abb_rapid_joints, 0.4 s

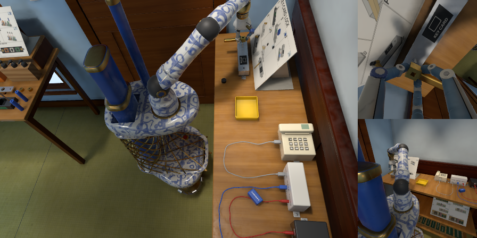R joints -21 48 45 69 -33 74 -116, 466 399 106, 1 1 -100, -100 0 -1, 25, tips 0 -27 146, 14 9 146, -14 9 146. Torso joints 466. Base. Camera 362 -739 1097, -18 52 -84, 98 8 -16
MoveAbsJ [-20.7,48.4,44.6,68.8,-33.1,74.5,-116.3], vmax, fine, tool0;
g_MoveTo 24.6;
Set_thumb [0.0,-27.5,145.9];
Set_index [14.2,8.5,145.7];
Set_middle [-14.3,8.8,145.5];
Set_torso [466.0];
Set_base [0.0,0.0,0.0];

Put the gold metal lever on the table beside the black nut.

MoveAbsJ [-12.5,41.3,46.4,80.1,-30.9,70.6,-118.2], vmax, fine, tool0;
g_MoveTo 9.6;
Set_thumb [0.0,-6.3,136.4];
Set_index [-9.8,-7.5,128.7];
Set_middle [9.7,-6.2,129.5];
Set_base [0.0,0.1,0.0];
